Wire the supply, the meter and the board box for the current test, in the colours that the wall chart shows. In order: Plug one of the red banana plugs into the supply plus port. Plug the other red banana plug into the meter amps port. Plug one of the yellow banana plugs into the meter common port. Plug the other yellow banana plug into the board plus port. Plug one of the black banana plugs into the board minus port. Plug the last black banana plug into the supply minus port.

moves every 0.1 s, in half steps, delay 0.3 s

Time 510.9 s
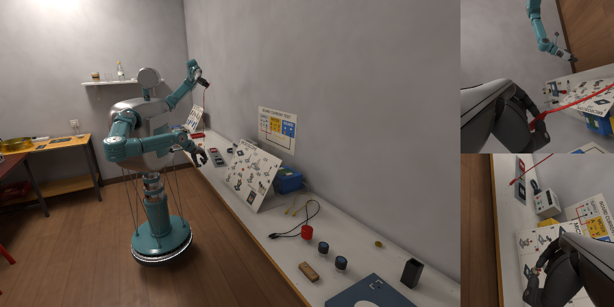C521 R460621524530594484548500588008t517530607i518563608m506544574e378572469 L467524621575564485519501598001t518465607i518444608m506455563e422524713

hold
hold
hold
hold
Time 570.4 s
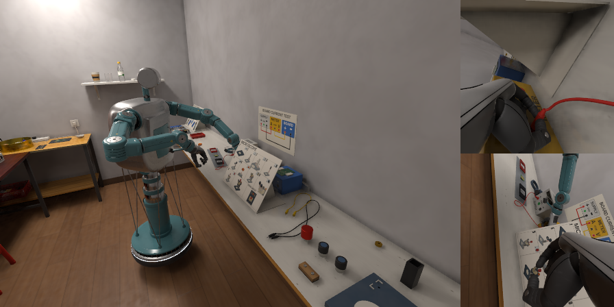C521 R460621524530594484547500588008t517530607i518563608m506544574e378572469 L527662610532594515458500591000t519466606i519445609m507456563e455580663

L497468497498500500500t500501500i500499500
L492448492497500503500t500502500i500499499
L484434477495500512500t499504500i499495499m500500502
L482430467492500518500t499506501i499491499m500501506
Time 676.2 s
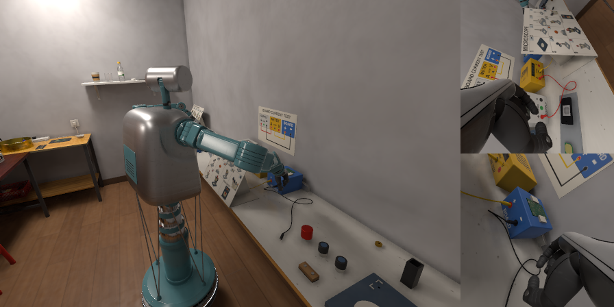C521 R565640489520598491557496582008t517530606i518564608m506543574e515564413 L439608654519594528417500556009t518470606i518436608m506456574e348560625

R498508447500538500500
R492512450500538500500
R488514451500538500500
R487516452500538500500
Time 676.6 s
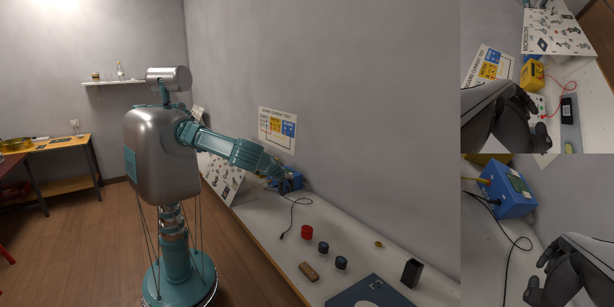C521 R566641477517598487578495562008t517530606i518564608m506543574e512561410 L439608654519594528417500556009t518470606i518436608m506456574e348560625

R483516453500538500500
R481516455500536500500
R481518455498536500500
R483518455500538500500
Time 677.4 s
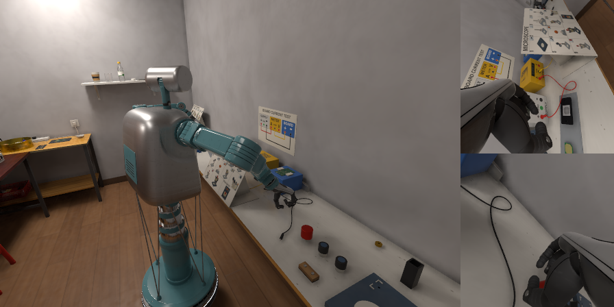C521 R559648457508598481599494512008t517530606i518564608m506543574e509559407 L439608654519594528417500556009t518470606i518436608m506456574e348560625

R483518453500538500500
R483518453498538500500
R481516455499536502500
R482516457500534500500
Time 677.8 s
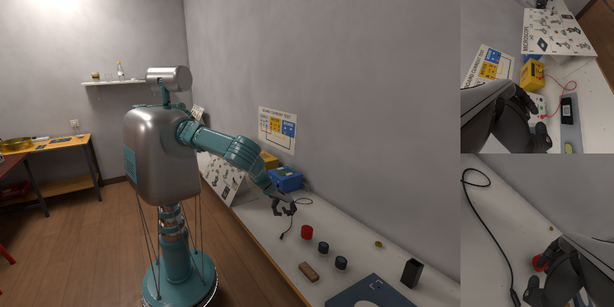C521 R556651448503598479599494489008t517530606i518564608m506543574e508559407 L439608654519594528417500556009t518470606i518436608m506456574e348560625

R484514461500530500500
R489510470500524500500
R493506481500514500500
R498502492498506500500
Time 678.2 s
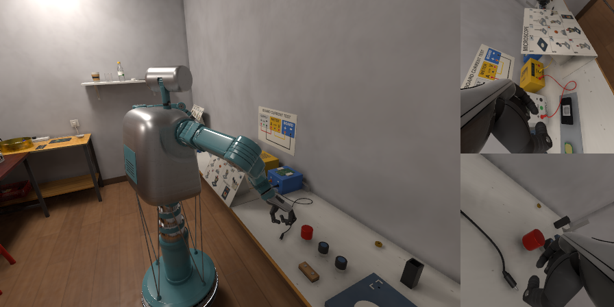C521 R551655437497598479592494461008t517530606i518564608m506543574e509560407 L439608654519594528417500556009t518470606i518436608m506456574e348560625

hold
R500500502500500500500
hold
hold
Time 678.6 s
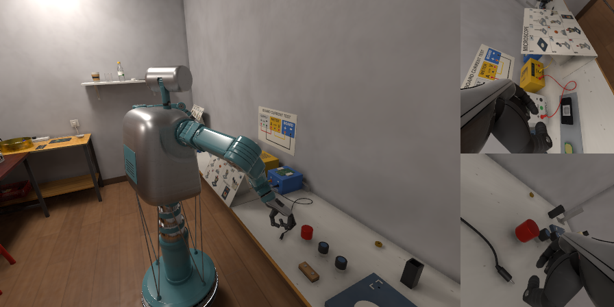C521 R550656434495598479588494453008t517530606i518564608m506543574e509560407 L439608654519594528417500556009t518470606i518436608m506456574e348560625

R504526509
R508550519500498502500
R512568524
R511568520
R505552511
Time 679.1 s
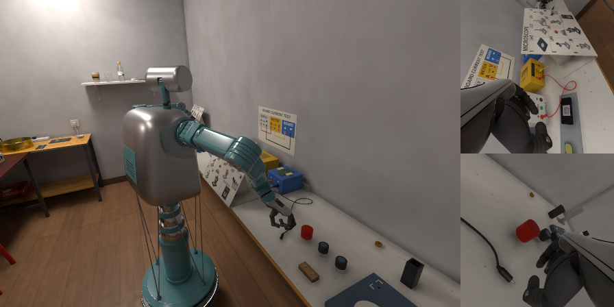C521 R550658434495598479588494452008t517530606i518564608m506543574e510561408 L438608654519594528417500556009t518470606i518436608m506456574e348560625

R501532504
R500516500
hold
Rt501500501
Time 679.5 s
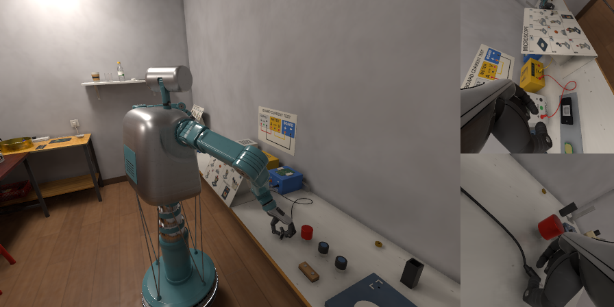C521 R552671438494598479588495453008t517530606i518564608m506543574e515571414 L439608654519594528417500556009t518470606i518436608m506456574e348560625

hold
hold
Rt501504501i501495501
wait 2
Rt500503500i500495500
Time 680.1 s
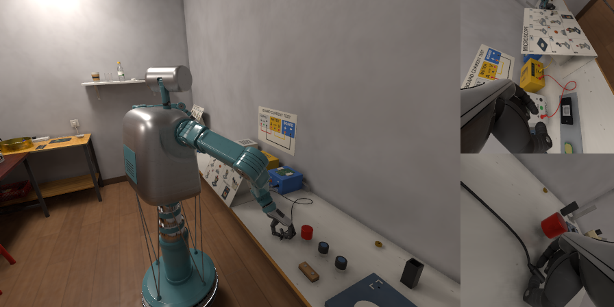C521 R552672438495598480588495453008t517531606i518564607m506543574e516572415 L438608654519594528417500556009t518470606i518436608m506456574e348560625

Ri500495500
Rt501498500i499500500
Rt501499499i500499499
Rt501502498i501497498m500500497
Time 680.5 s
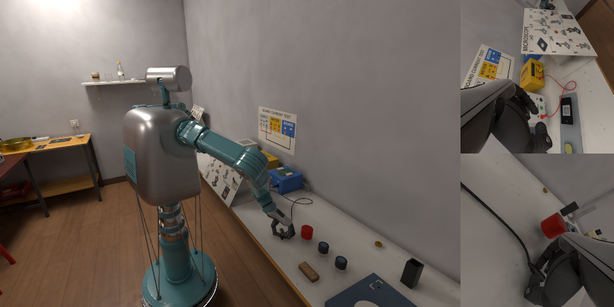C521 R552672438495598480588495453002t517534606i519559608m506543574e516572415 L438608654519594528417500556009t518470606i518436608m506456574e348560625

Rt501503499
Ri501496499m500500497
Rt500503499m500500497
Rm500500497
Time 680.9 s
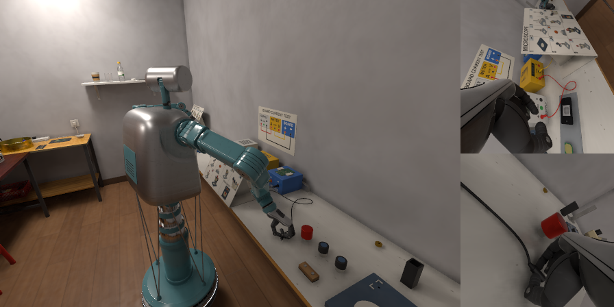C521 R552673438495598480588495453002t517534605i519558607m506543573e516572415 L439608654519594528417500556009t518470606i518436608m506456574e348560626

hold
R498502500t500504499i500495499m500500497
R498494500t501506498i501493498m500500497
R500484502500498500500i501492497m500500497
R502472508500492500500i501493497m500500497
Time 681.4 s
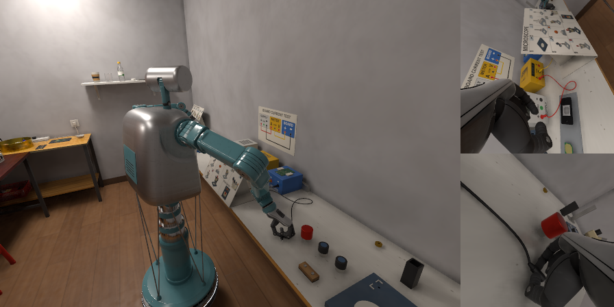C521 R552673438495598480588495453000t518535605i519557607m506544569e516572415 L438608654519594528417500556009t518470606i518436608m506456574e348560625

R500466518500486500500t501504499i501496498
R499462531500476500500t500503499m500501498
R498460542500470500500
R500456545500466500500i500496498
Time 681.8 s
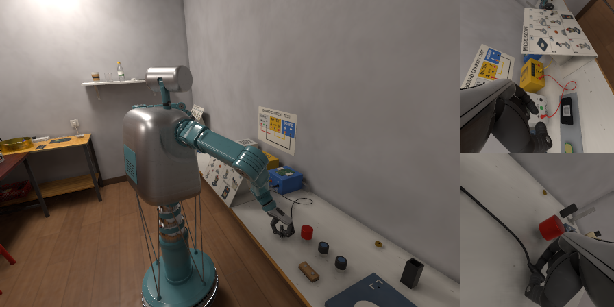C521 R552670439495598480589495454000t518535605i519556608m506544565e515570414 L439608654519594528417500556009t518470606i518436608m506456574e348560625

R503454549500466500500
R506454550500464500500
R509456553502464501500
R511456555502464501500
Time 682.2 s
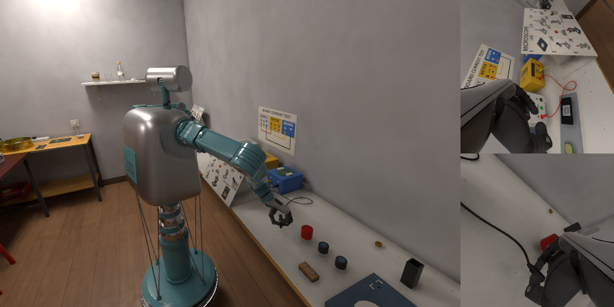C521 R552661447500598479596495474001t517535606i519556608m506545563e513566411 L439608654519594528417500556009t518470606i518436608m506456574e348560625

R511456557502462501500
R511456555502462500500
R513456554502462500500
R513456556502462500500
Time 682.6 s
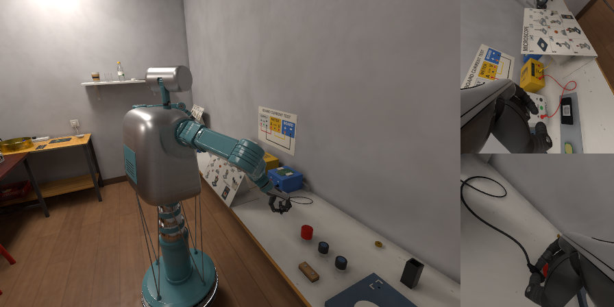C521 R554653457504598480600495497001t517535606i519556608m506545563e512563410 L439608654519594528417500556009t518470606i518436608m506456574e348560625

R513456556502464501500
R513456556502464501500
R511456557502462500500
R508456562502462500500
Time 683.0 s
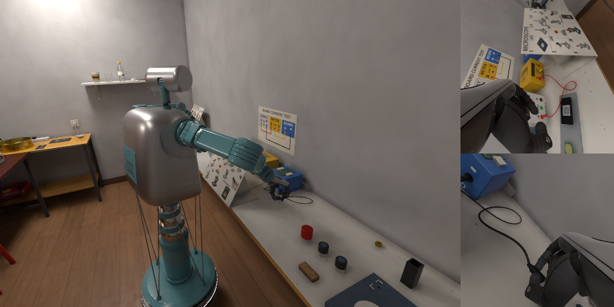C521 R557642470510598483596495528001t517535606i519556608m506545563e511561409 L439608654519594528417500556009t518470606i518436608m506456574e348560625

R505456567500462500500
R503458573500462502500
R498460581500464500500
R492462588498464500500e540514540
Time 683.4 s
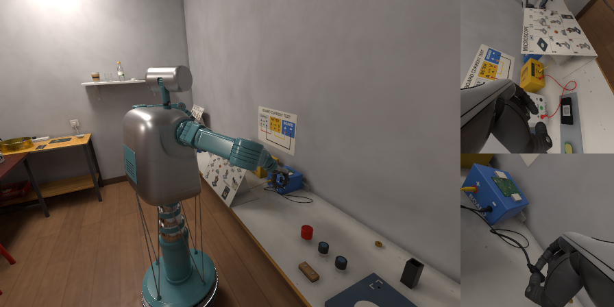C521 R559633482514598487585495552001t517535606i519556608m506545563e512561410 L439608654519594528417500556009t518470606i518436608m506456574e348560625

R489462593496462501500e543516550
R489458599496462499500e547514561
R483464601496462501500
R486464598498464500500
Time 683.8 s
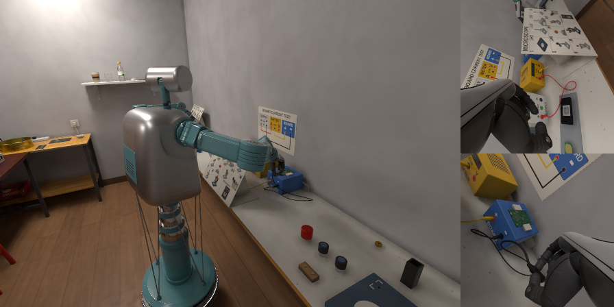C521 R559625499516598490568496573001t517535606i519556608m506545563e518564416 L439608654519594528417500556009t518470606i518436608m506456574e348560625

R486468590498466500500
R488472571498474499500
R491480549498482499500
R496490526500490500500
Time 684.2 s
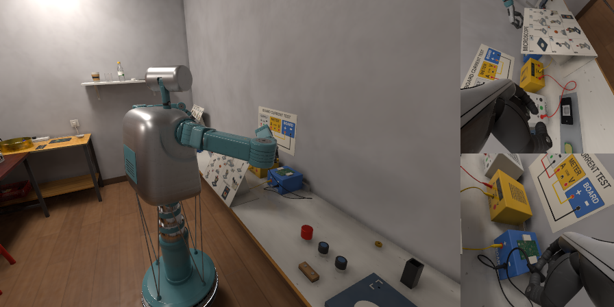C521 R557617517518598491549499587001t517535606i519556608m506545563e528567430 L439608654519594528417500556009t518470606i518436608m506456574e348560626

R498496509
hold
R500500500
hold
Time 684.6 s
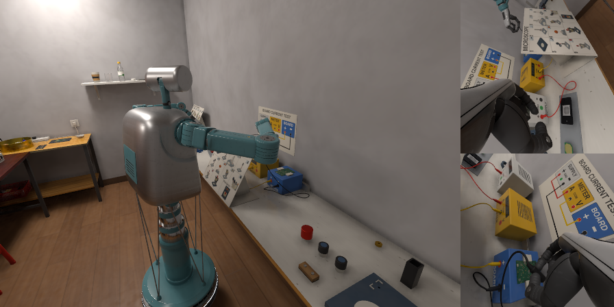C521 R555612531520598493532500595001t517535606i519556608m506545563e532568439 L439608654519594528417500556009t518470606i518436608m506456574e348560625

B500500503
B501501511
B502502523
B502504535
B503505545
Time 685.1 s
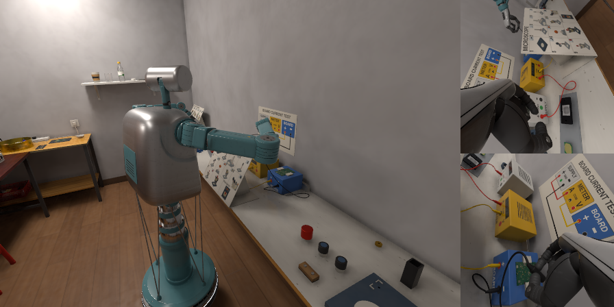C521 R555612532520598494531500595001t517535606i519556608m506545563e532568440 L438608654519594528417500556009t518470606i518436608m506456574e347560625

B503505554
B504506563
B504507569
B505508573
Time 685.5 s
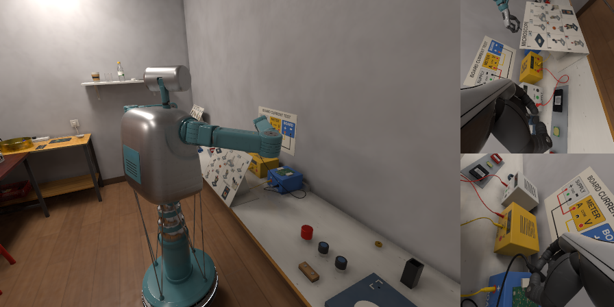C521 R550612551520598496520500598001t517535606i519556608m506545563e538568454 L420608658516594530411500546009t518470606i518436608m506456574e335560620

B505508576
B505508577
B504507575
B504507572
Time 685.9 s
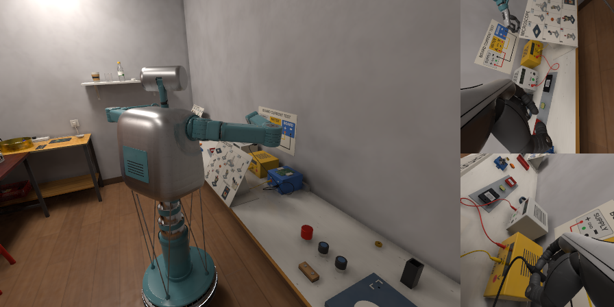C521 R536612583521598500499500600001t517535606i518556608m506545563e545568484 L386608660509594533403500526009t518470606i518436608m506456574e312560605

B504507567
B504506560
B504505551
B503504542
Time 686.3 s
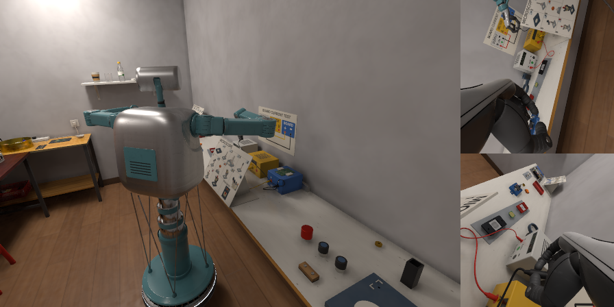C521 R514612613520598505476500597001t517535606i518557608m506545563e545568519 L351608653501594534400500503009t518470606i518436608m506456574e291560584

B502503531
B501502519
B500501508
hold
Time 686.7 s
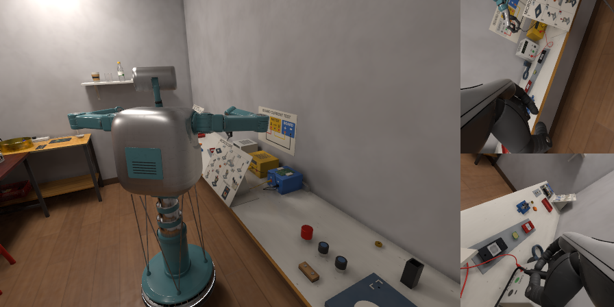C521 R497612629519598508462500593001t517535606i518557608m506545563e540568543 L329608646496594534401500488009t518470606i518436608m506456574e279560566

hold
hold
hold
hold
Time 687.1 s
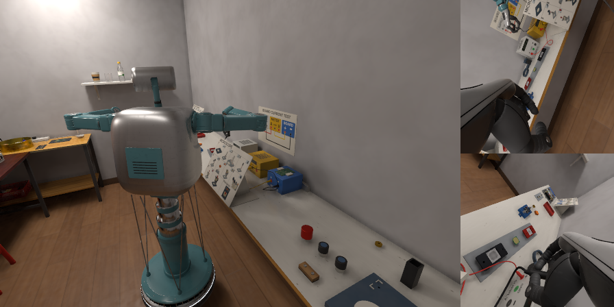C521 R494612631519598508460500592001t517535606i518557608m506545563e539568548 L326608644496594533401500486009t518470606i518436608m506456574e277560562

R508508515502492500500
R516518531502482501500
R522530548502474501500
R528542557502468501500i501494496
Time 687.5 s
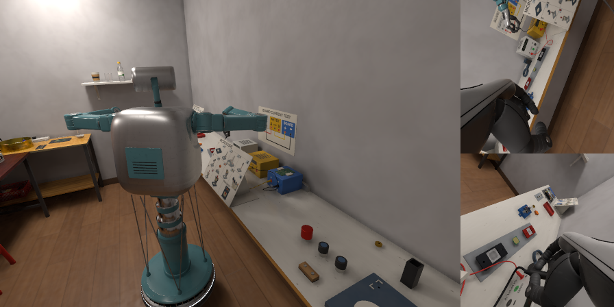C521 R494612632519598509460500591001t517535606i518557608m506545563e539568548 L326608644495594533401500486009t518470606i518436608m506456574e277560562

R529564546503470503500t500505499
R527586527505478503500t501506498i502493495
R520602499i502492495
R513604476502502500500t501508497
